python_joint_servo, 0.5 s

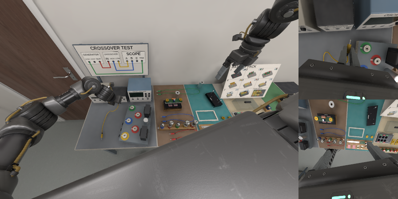R joints -5 134 -11 121 -52 28 128, 348 -529 1284, 0 0 -100, 0 -100 0, 110. L joints 66 15 -80 81 -68 -32 109, 586 49 996, 29 -20 -93, -57 -82 0, 10. Torso joints 935. Base. Camera 118 -25 1620, 54 -20 -82, -34 -94 0
right.servo_j([-0.089, 2.331, -0.193, 2.108, -0.903, 0.494, 2.240])
right.gripper.move(0.110)
left.servo_j([1.149, 0.256, -1.403, 1.417, -1.184, -0.567, 1.911])
left.gripper.move(0.010)
torso.move(0.935)
base.move(0.000, 0.000, 0.000)

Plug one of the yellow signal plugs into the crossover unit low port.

right.servo_j([-0.088, 2.332, -0.193, 2.111, -0.903, 0.494, 2.242])
left.servo_j([1.137, 0.128, -1.389, 1.204, -1.164, -0.660, 2.088])
left.gripper.move(0.000)
